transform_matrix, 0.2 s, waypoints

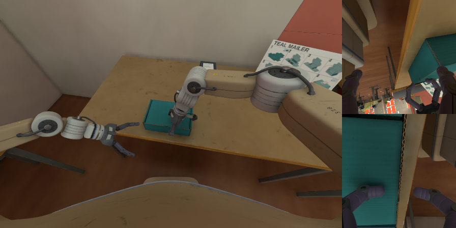R 394 2 77, 1 26 -97, -99 15 3, 44, tips 0 -31 130, 0 30 131. L 329 178 77, 12 -72 -69, 97 -6 23, 126, tips 0 75 146, 0 -74 147. Base. Head 0 55. Camera 90 2 631, 57 0 -82, 0 -100 0
right matrix: -0.152 -0.988 0.007 0.394 -0.954 0.148 0.262 0.002 -0.260 0.033 -0.965 0.077; gripper: 0.044; thumb: 0.000 -0.031 0.130; index: 0.000 0.030 0.131
left matrix: 0.208 0.971 0.120 0.329 0.696 -0.060 -0.716 0.178 -0.688 0.232 -0.688 0.077; gripper: 0.126; thumb: 0.000 0.075 0.146; index: 0.000 -0.074 0.147
base: 0.000 0.000 0.000
head: 0.000 0.961

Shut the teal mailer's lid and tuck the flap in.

right matrix: -0.152 -0.988 0.004 0.394 -0.954 0.148 0.263 0.003 -0.260 0.036 -0.965 0.079; gripper: 0.043; thumb: 0.000 -0.028 0.131; index: 0.000 0.028 0.131
left matrix: 0.208 0.971 0.120 0.329 0.697 -0.060 -0.715 0.178 -0.687 0.232 -0.689 0.077
